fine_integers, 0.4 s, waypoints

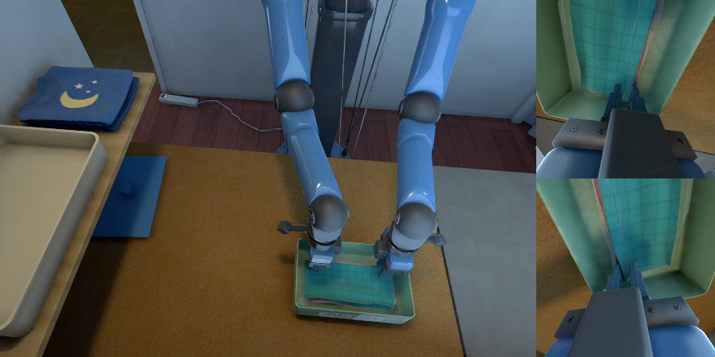R 664 -56 41, 10 1 -100, 100 1 10, 18. L 664 117 42, 10 1 -100, -100 0 -10, 18. Base. Camera 969 -162 862, -55 -4 -83, -9 100 2
66415,-5634,4132,21642,21854,1187,1762,66366,11673,4169,-21711,21615,-969,1844,0,0,0

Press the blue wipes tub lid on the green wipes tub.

66094,-6995,11239,21846,21869,910,2062,66369,12192,11280,-21875,21773,-822,1844,6,-11,-4
